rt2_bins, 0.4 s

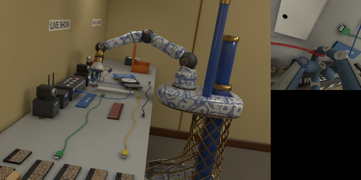R 632 53 44, -1 42 -91, 0 91 42, 20, tips 0 28 102, 11 5 147, -12 4 146. Base. Camera 254 1697 508, 7 -96 -27, -99 -10 12

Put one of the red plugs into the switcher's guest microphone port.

0 125 132 146 128 128 123 247 128 128 128 128 128 128 128 128 128 128 128 128
